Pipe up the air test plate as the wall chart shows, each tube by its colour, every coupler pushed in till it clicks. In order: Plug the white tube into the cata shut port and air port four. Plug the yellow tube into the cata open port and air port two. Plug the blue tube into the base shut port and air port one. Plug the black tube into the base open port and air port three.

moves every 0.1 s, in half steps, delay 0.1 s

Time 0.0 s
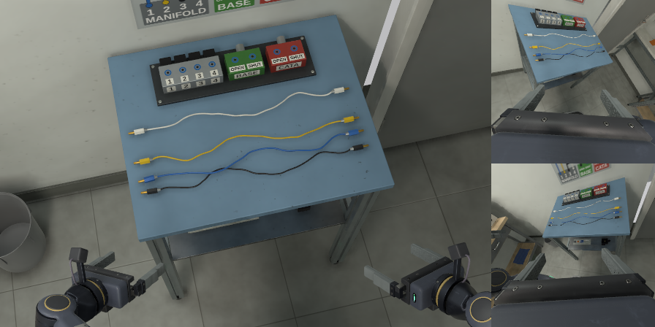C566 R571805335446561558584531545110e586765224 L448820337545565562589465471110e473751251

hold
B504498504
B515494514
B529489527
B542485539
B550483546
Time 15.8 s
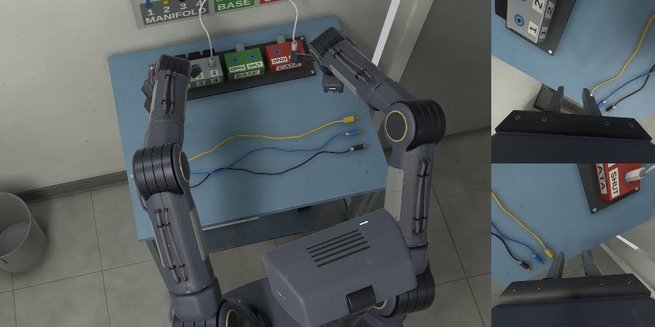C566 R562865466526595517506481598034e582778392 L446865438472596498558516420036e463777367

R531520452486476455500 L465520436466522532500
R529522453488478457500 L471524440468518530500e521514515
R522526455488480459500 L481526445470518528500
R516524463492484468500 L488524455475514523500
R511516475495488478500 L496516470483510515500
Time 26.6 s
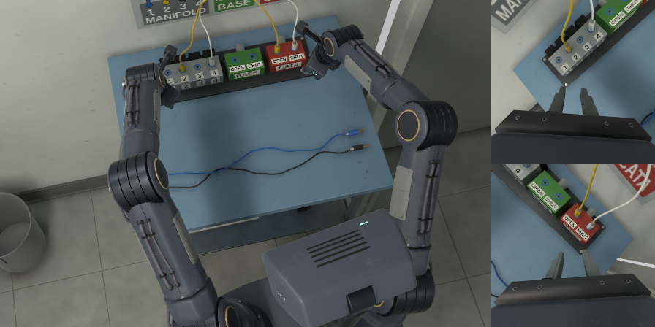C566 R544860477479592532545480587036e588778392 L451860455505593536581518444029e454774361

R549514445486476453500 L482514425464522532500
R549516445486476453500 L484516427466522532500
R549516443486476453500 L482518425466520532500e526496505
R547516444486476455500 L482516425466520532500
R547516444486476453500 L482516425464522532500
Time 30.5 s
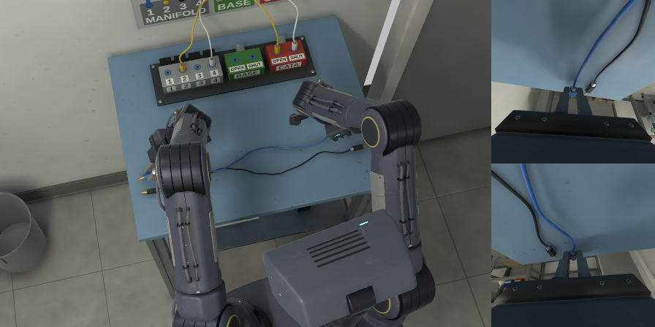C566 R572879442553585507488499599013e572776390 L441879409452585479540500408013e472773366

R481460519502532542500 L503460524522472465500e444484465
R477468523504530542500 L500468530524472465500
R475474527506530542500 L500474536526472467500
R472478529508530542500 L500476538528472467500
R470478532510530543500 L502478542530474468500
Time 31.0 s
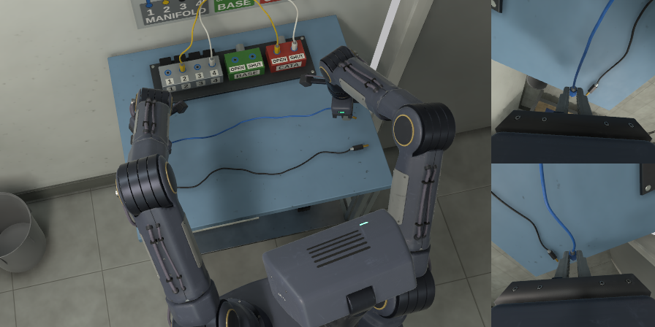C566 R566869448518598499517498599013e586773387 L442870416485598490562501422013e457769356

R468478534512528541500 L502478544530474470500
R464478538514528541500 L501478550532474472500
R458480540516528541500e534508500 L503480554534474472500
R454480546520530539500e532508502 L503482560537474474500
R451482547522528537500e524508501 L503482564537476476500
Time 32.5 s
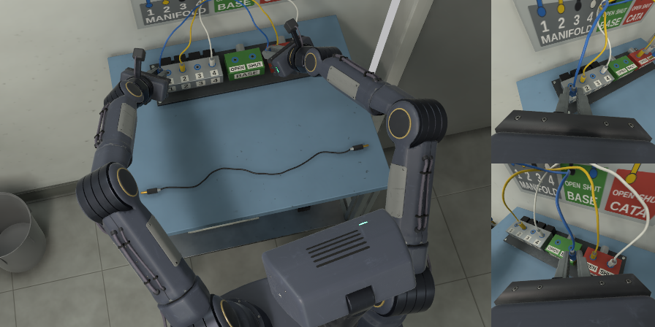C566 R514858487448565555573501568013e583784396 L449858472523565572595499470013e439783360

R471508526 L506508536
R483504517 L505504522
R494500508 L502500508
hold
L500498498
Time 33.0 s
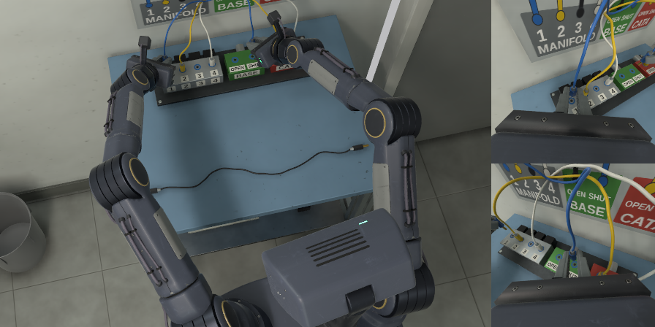C566 R506860495448565556574501568013e575790400 L450860481523564573595500470013e442789367

hold
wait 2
R502508496 L502508496
R502518496 L502516496
R502526496502500500500 L502526496
R502528496 L502528496
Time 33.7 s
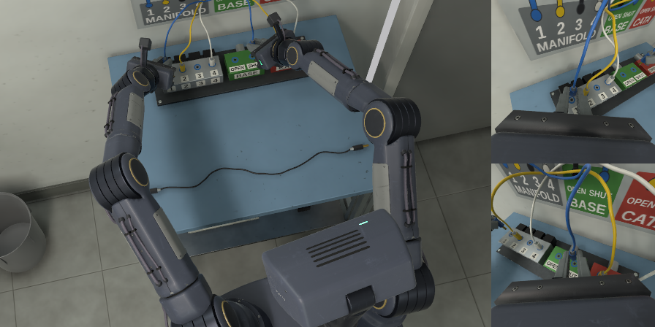C566 R506862494448565556574501568013e575791401 L450862481523564573595500470013e442790367

R502526496 L502524496
R500520496 L502518498
R500512498 L500514498
R502508498 L500508498
L502506498
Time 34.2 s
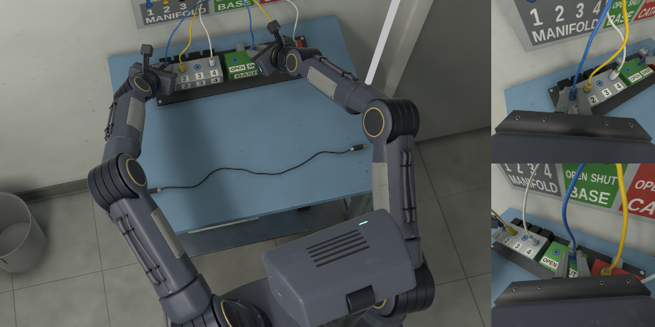C566 R506868494448564557574500568013e575794402 L450868481523564573595500470013e440794368

hold
hold
R500510498 L502510498
R500518498 L502518498
R500526498 L502526498
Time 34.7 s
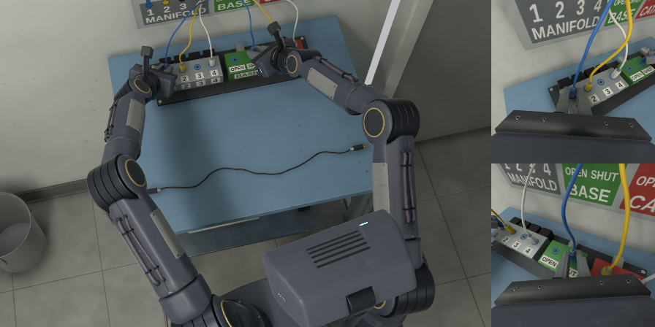C566 R506870494448564557574500568013e576795403 L450870481523564573595500470013e440795368

R500526498 L502526498
R500526500 L502526500
hold
R500516498 L502516498
R500512498 L502512498
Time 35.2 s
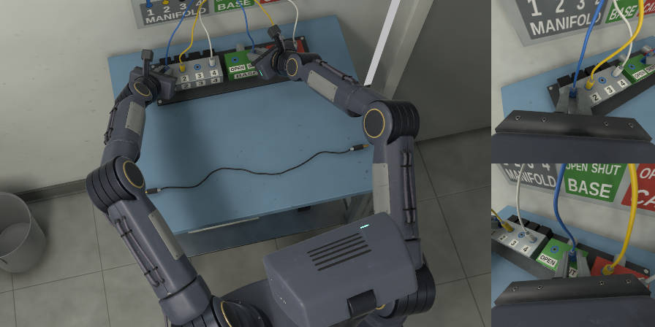C566 R506872494448563557574500568013e576797404 L450872481523563574595500470013e439797369

R500504498 L502504498
R500496498 L502496498e504496500
R500494498 L502494498498500502500e502498500
hold
hold
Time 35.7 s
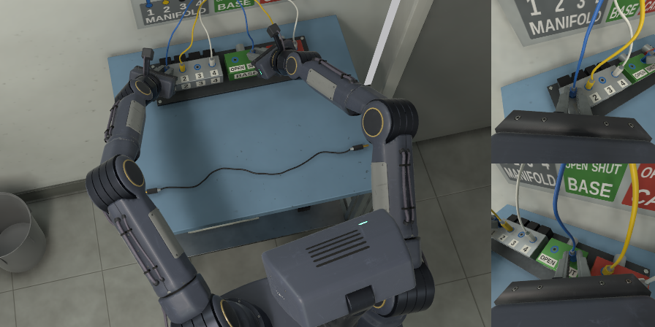C566 R506872494448564556574500568013e575796403 L450872481523564573595500470013e439796368

hold
R500494498500500500514 L502494498502500500514
R500494498500500500508 L502494498502500500508
hold
L502496498500500500500
hold
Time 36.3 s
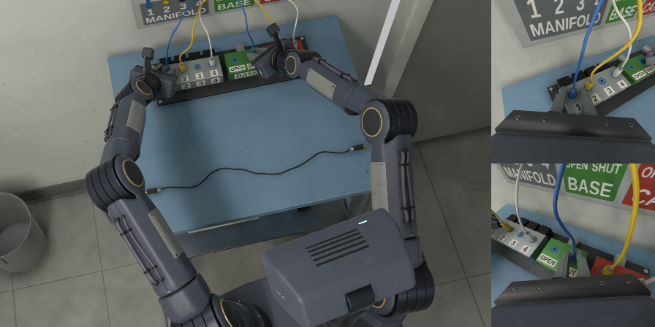C566 R506872494449565556574500568013e575796403 L451871481523564573595500470027e439796368

hold
L500502498
R502502498
R504498496 L498496494
R509490490500500498500 L497488488498502502500
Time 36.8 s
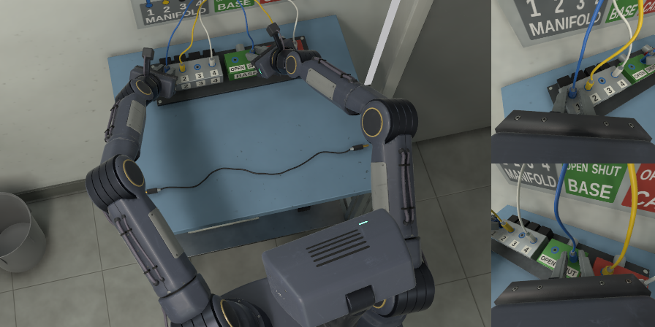C566 R506871494448565556574500568021e575796403 L450871481523564573595500470021e439796368

R515476483498496494500e511478489 L495476478496504506500
R523462473497494488500e513466485 L494462468491506510500
R538458466495490482515e513454477 L492458456487508513514
R548464456493486476500e510450470 L493464444481514519500
R561474451490482467500e510454470 L492474433477518527500
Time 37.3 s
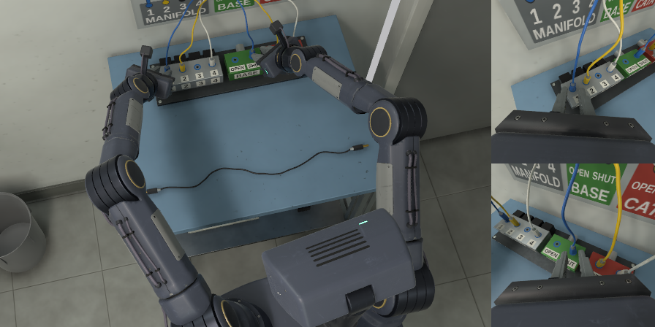C566 R511864489452570553570495571021e578788399 L449865474522570568594504466021e441787364

R569484446486480459500e507460472 L492484427472522531500
R577490442486476455500e503462472 L492490421468524534500
R581492442486476455500e501468472 L490492419466524536500
R579496440486476455500e497472476 L492496419468524536500
R577502438486476453500e493476478 L492502419468524536500
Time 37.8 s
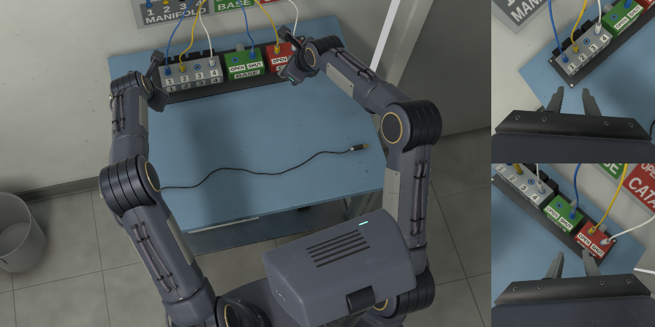C566 R530860475472589536551482584036e580776390 L446860455510589545582518445035e451774359

R575508438484476453500e489480481 L494508418466524536500
R573514438484476453500e487484483 L494514418466524534500
R572516436487476451500e485484483 L496516418466524536500
R570518436486476453500e483486485 L496518418468524536500
R571516438486476453500 L496518418468524534500
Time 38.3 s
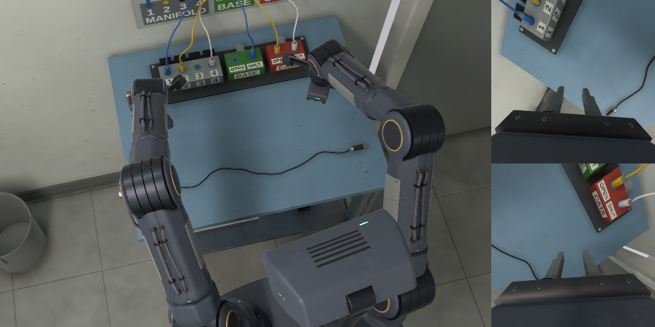C566 R549863458506597522522478595036e578769384 L444863433486597517560522423035e462767355

R572516436484476453500 L496516418466524536500
R567518437484476455500 L496516422466524536500
R563520437486476455500 L498520422468524534500
R553524437486476455500 L502524424468524534500
R541526440488478459500 L504526430472520531500
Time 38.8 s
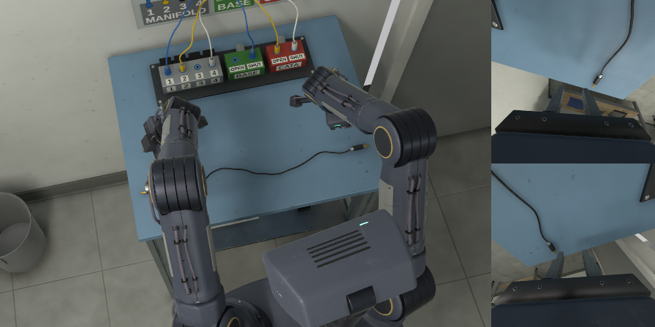C566 R568868442542590515492488599036e573766379 L443868412456590496534512407035e474764355

R531524454492484468500 L505524446479516525500
R520516465493490478500 L504518462485512517500
R511508481497494488500 L503508480491506510500
L503502490
L500500496
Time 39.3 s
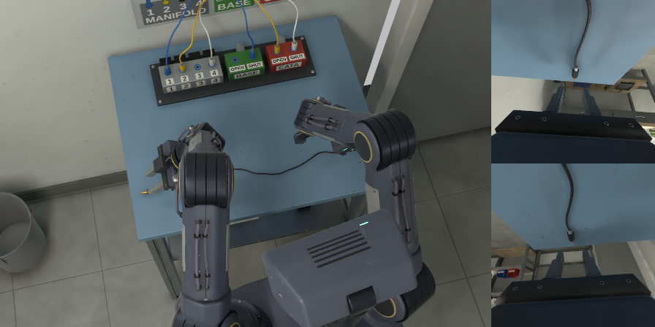C566 R575873431561577515476499597036e565767379 L443873400438577488520501402035e485766359

hold
hold
R500512498 L500512498
R500526496 L500526498
R500540498 L500540498498502500500
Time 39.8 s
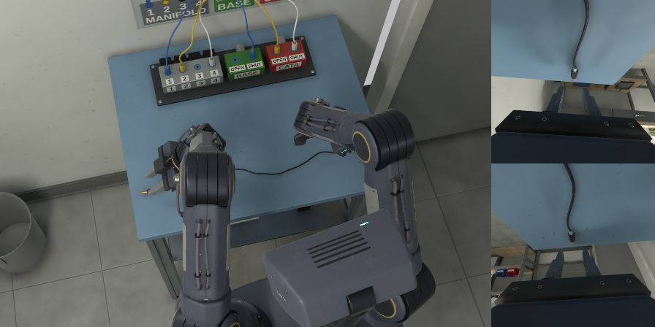C566 R575874431562577515476499597036e564767380 L443874400438577488520501402035e485766359

R500546498498500500500e487530527 L500544498e501528528
R500536498e491526524 L500536498
R498524498500500500464e491518516 L500524498500500498465
R498512498 L502512498
R500504498 L500506498
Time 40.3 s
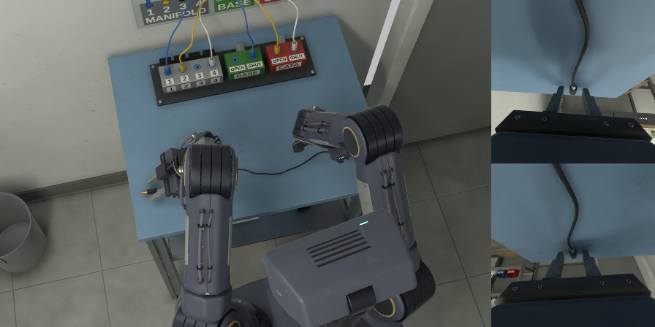C566 R575884431562577515476501597036e561773385 L443884400438577488519499402035e486772365

hold
hold
hold
hold
hold
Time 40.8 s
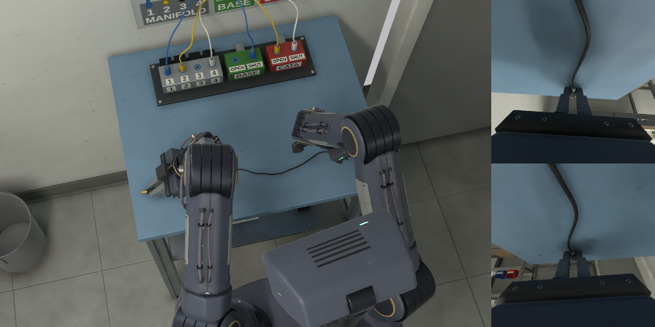C566 R575884431562577515476500597012e560773385 L443885400438577488519500402012e486772366

R500494498500504504500 L500494496502496496500
R500484500497510512500 L500484498503490490500
R496468504497518522500 L500468504507482480500
R494456506496526530500 L502456508510476470500
R487452511498530536500 L501452514514470465500
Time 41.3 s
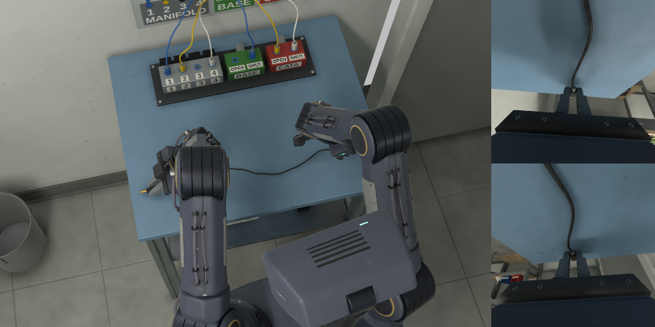C566 R575881431556582510483500599012e566771384 L443881400445582486526501403012e481769363

R485454517500532540500 L503452522516468463500
R481462527502532542500 L502462532518468463500
R476470533504530544500 L502470540522468463500
R474474535506530542500 L502476544524468465500
R474474539508530542500 L502476546526468463500
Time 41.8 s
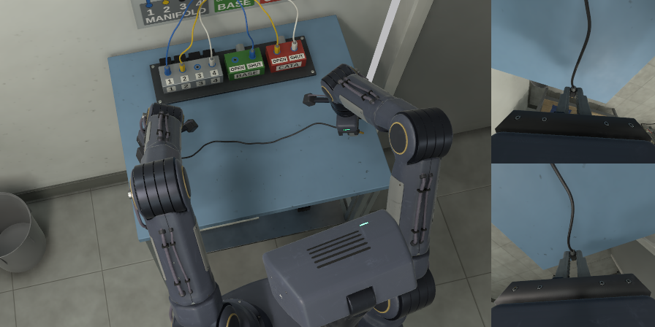C566 R570871437523597498512499599012e582767381 L444871408480597489553501415012e464764353

R470478542512530543500 L503478550528470465500
R466480546514530543500 L503478556530470468500
R461478552516530543500 L505478564534470470500
R457480556518528541500 L504480570536472472500
R453482562522528541500 L504480574535472474500
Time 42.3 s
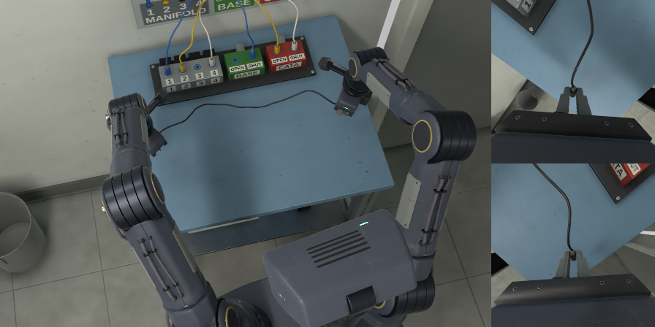C566 R561865450485598508540499592012e593768381 L445865423511598514575501434012e453765349

R448482565522528539500 L506480578537472474500
R442482569524526537500e519524519 L509482587537472476500
R434480573526526535500e513528525 L513482595539474478500
R422482574526524533500 L519484601539476482500
R410484571524520529500 L525486597535480484500
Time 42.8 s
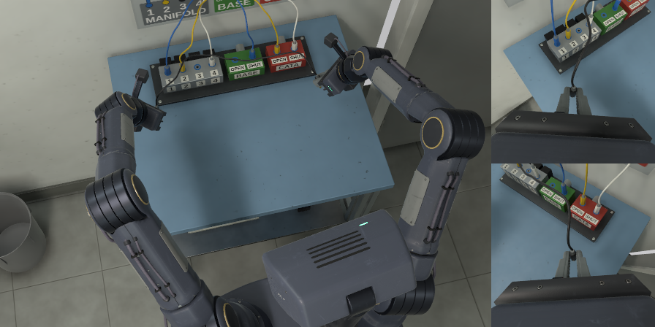C566 R546860469457583535562500578012e598772385 L447860446524583550590500456012e445770350

R401490555521514523500 L537490586529484488500
R394494536515510517500 L548494573520488493500
R387496520511508511500 L561496561514492497500
R385500510508504506500 L563500551510496499500
R387502510506502504500 L561502549506498498500
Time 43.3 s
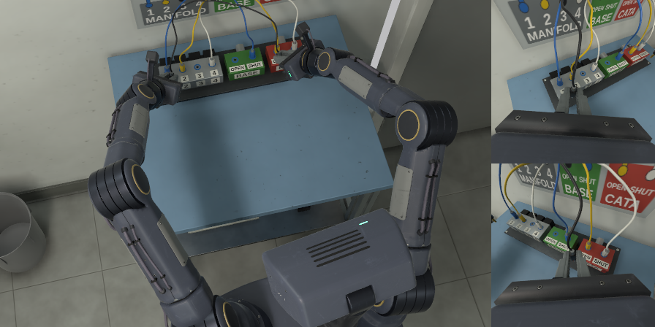C566 R520857483448567553572501569012e586779393 L457858468523567570595500469012e446778359

R399504517504502502500 L553504553504498498500
R423508524 L539508554
R448510529 L523510549502500500500
R467508526502500502500 L516508537502500500500
R483506519 L507504522
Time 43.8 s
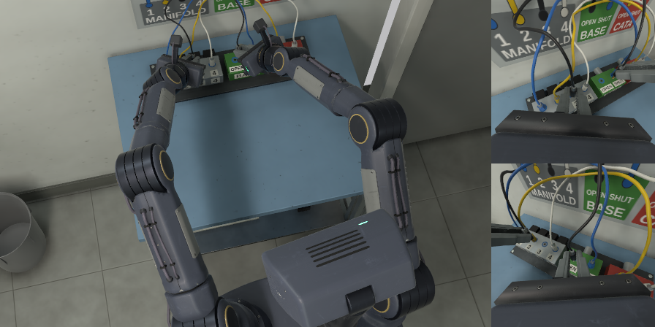C566 R496859489448565555573501568012e565787397 L469860483523565573595499470012e456785370

L504500508
R500498500
L500498498
hold
hold
hold
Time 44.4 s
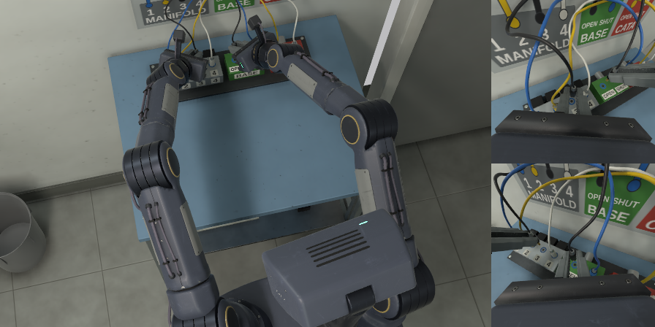C566 R494860492447564556573501568012e563790398 L470861486523564573595500470012e457787373

R502506498 L500506496
R502516496 L500516496502500500500
R502526496502500498500 L500526496
R502528496 L500530496
R502526496 L502526496
R502518498 L500520496
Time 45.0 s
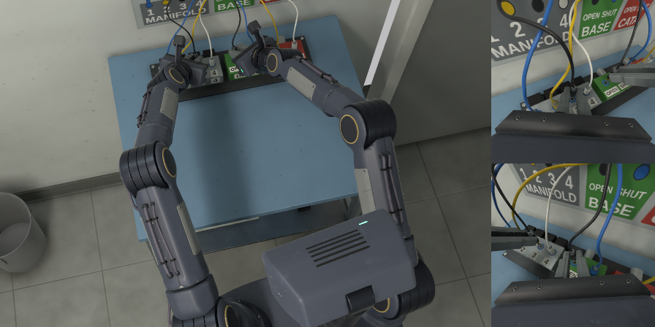C566 R494865491448564556573500568012e563792399 L470866486523564574595500470012e455790373

R502512498 L500512496
R500508498 L502508498
R500506498 L500506498
hold
hold
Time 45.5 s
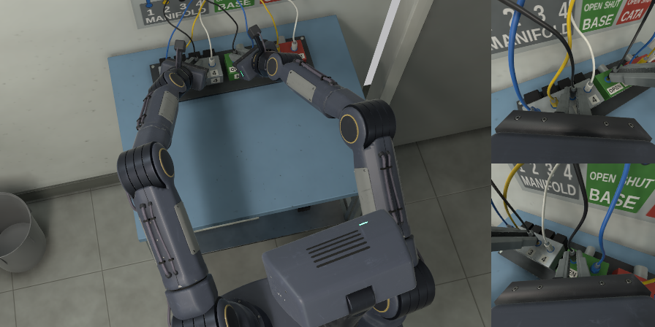C566 R494869491448564557573500568012e563794400 L470869485523563574595500470012e454792374

hold
hold
R500510498 L500510498
R500518498 L500518498
R500524498 L500526498
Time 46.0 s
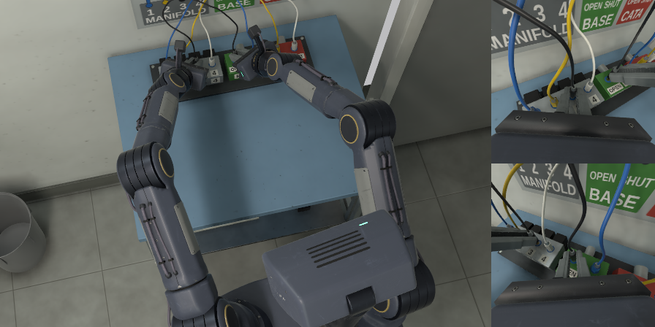C566 R494869491448564557573499568012e563794400 L470870485523563574595500470012e454792374

R500526498 L500526498
R500526500 L500526498
hold
R500514498 L500516498
R500510498 L500512498
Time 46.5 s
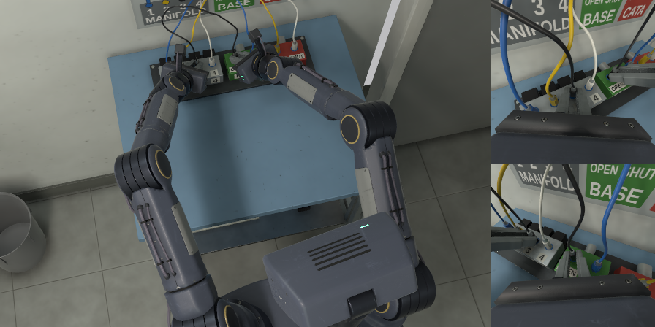C566 R494872491447563557573500568012e564796402 L470872485523562575595500470012e452795375

R500502498 L500504498
R500494498 L500496498
R500492498 L500494498
hold
hold
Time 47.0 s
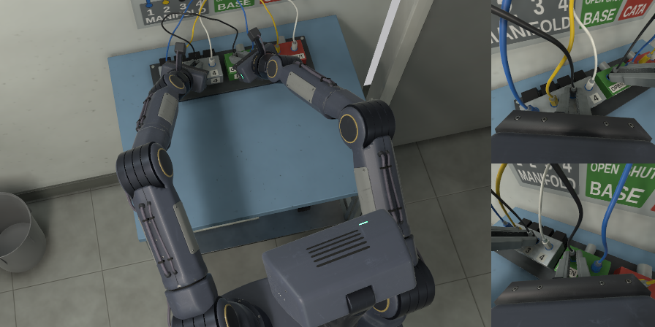C566 R494872491448564556573500568012e563795401 L470872485523564574595499470012e453794375

hold
hold
hold
hold
hold
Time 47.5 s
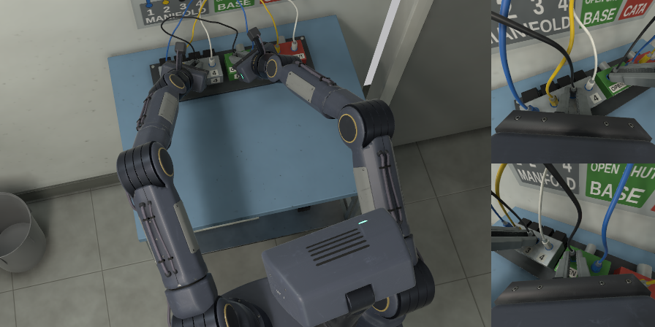C566 R494872491448564556573500568012e563795401 L470872486523564573595500470012e453793375

hold
R500492498500500502514 L500494498502500500515
R500494498500500502509 L500496498502500500509
hold
R500494498502500500500
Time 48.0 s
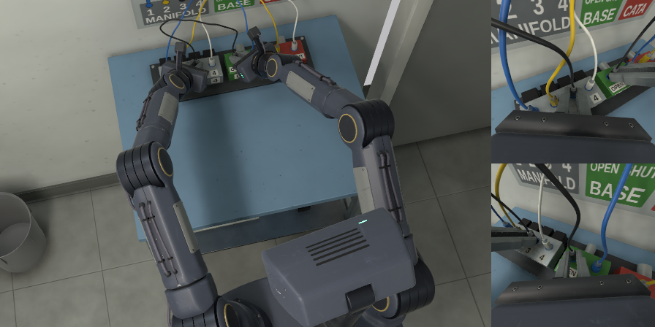C566 R494872491448565556573500568012e563795401 L470871486523563574595500470017e453793375

L502502496
hold
hold
hold
R504496494 L500494494
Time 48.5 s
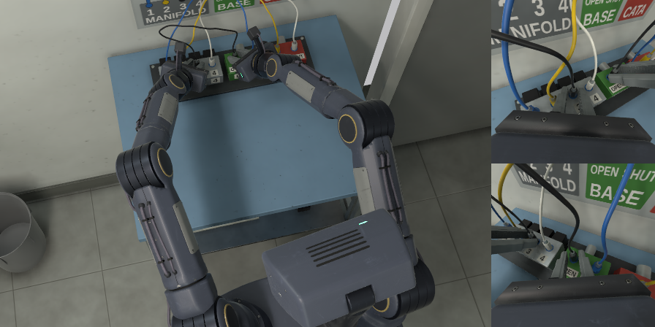C566 R494871491448564556573500568021e563795401 L470871486523563574595500470021e453793375

R509488488 L499486488e494492494
R517474481 L493472476e489478483
R527458473 L488458463e488462471
R540446468500500500529 L480446455500500500529e484452459
R550440465 L473440446e479450451
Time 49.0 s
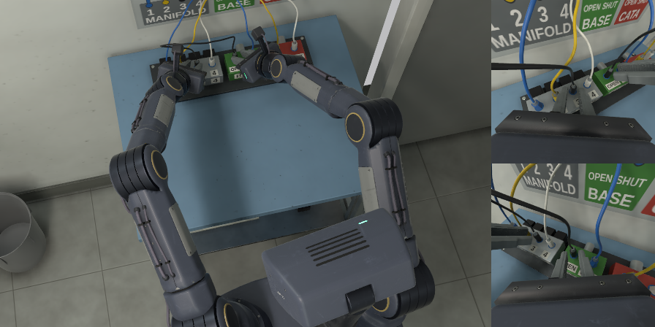C566 R498866488448564556573500568021e567789398 L468866481523563574595500470021e451788370

R560438463 L463438440e475448443
R570438460 L455436434e473450435
R570438458 L447414435e466450424
R566436455 L439394433e455452413
R486502493 L499492488502500500500 B500500500
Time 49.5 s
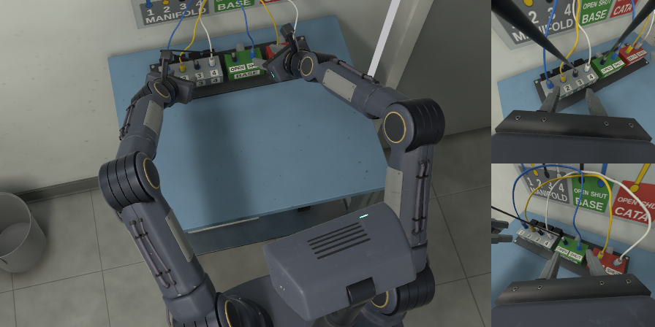C566 R515851480448564557574500568050e583773387 L462860467521571567595501468050e450775359

hold
hold
R498498500
hold
L496476502
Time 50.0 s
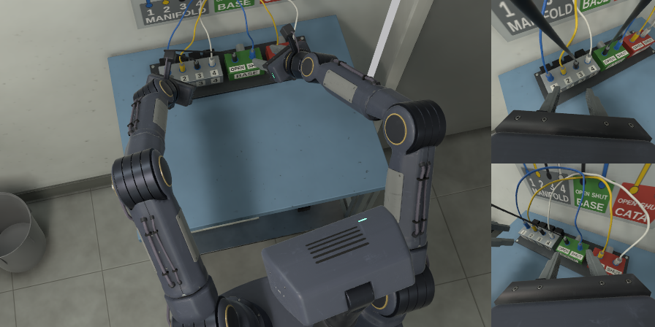C566 R513851479448564556573500568050e581774388 L462862465519576562594503467050e455774361

L494478502
L494480502
L496480502
L496482502
L496482502
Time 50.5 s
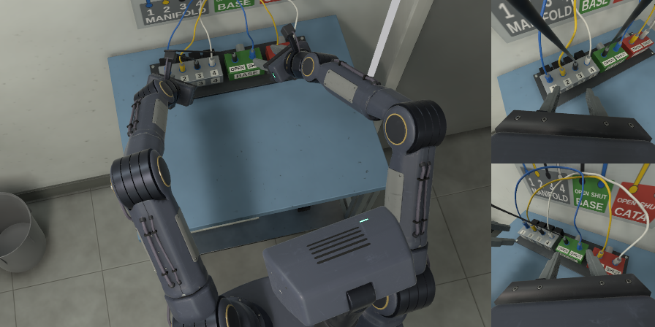C566 R513851479448564556573500568050e581774388 L462862466519575563595503467050e454775362

L496484502
L498484502
L498486502
L498486502
R500496496 L496488502
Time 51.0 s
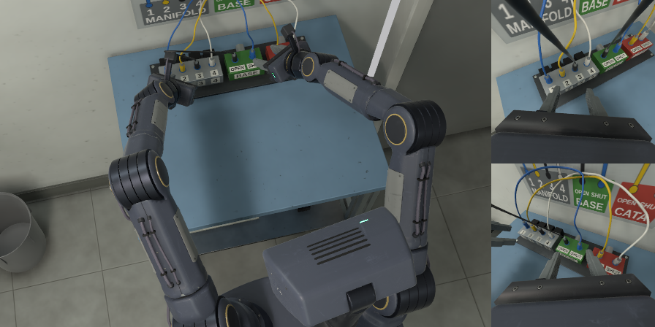C566 R513851479448564556573500568050e581774389 L463862466520574564595503468050e454776362

R500490494502500502500 L496490498506498494500
R503480490504500506500 L496496494502498496500
R507468486503498510500 L497506490496500498500
R509460484503496512500 L497514486494500500500
R509454482503496512500 L497522484490498499500
